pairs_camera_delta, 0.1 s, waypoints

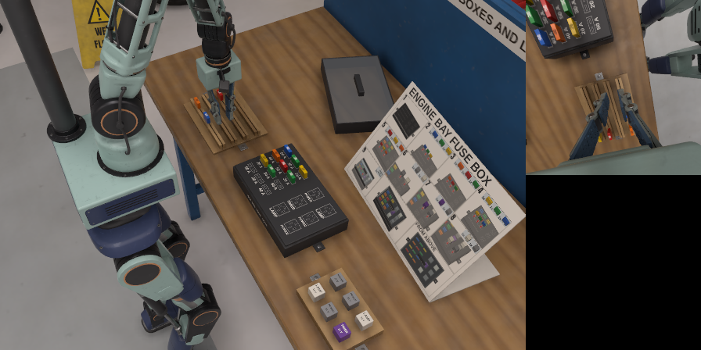R -105 -162 1470, 1 63 77, -89 36 -28, 22. Base. Camera 1156, -1 -63 -78

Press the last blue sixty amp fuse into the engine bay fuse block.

position x=-38 y=-31 z=+37 rotation rx=+0.3 ry=-0.2 rz=+0.2 | base forward=+0 left=+0 turn_left=+0.0
